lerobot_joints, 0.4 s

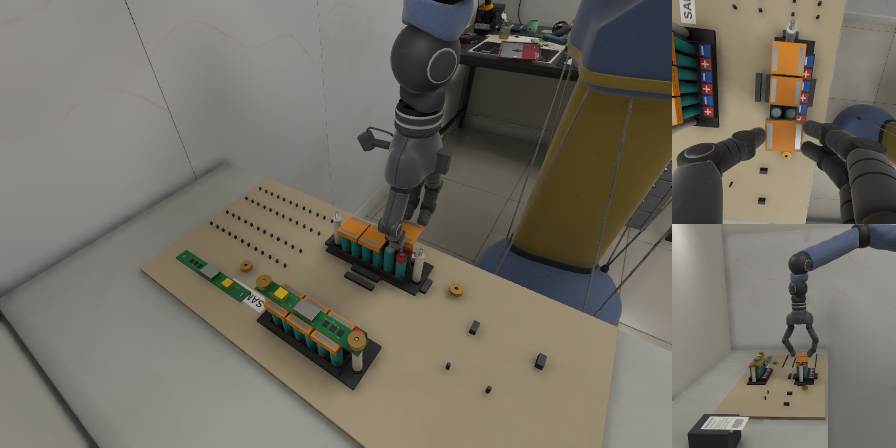R joints 111 54 -123 104 -72 9 -36, 735 -417 141, -1 1 -100, -99 11 1, 46, tips 0 -35 176, 15 34 178, -15 34 178. Torso joints 712. Base. Camera 1147 -312 529, -64 -37 -67, -46 88 -5
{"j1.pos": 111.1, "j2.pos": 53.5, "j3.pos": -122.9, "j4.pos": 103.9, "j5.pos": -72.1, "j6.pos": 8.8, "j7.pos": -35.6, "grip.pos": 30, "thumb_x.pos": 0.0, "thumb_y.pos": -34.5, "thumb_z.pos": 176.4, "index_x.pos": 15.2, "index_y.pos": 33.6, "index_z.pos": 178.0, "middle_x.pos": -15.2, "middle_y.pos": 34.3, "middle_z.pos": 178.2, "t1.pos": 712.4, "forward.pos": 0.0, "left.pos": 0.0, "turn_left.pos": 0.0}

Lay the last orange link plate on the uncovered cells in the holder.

{"j1.pos": 108.9, "j2.pos": 53.8, "j3.pos": -123.3, "j4.pos": 103.0, "j5.pos": -70.8, "j6.pos": 7.0, "j7.pos": -35.5, "grip.pos": 20, "thumb_x.pos": 0.0, "thumb_y.pos": -29.8, "thumb_z.pos": 175.4, "index_x.pos": 15.2, "index_y.pos": 30.0, "index_z.pos": 176.6, "middle_x.pos": -15.2, "middle_y.pos": 30.7, "middle_z.pos": 176.8, "t1.pos": 712.5, "forward.pos": 0.0, "left.pos": 0.0, "turn_left.pos": 0.0}
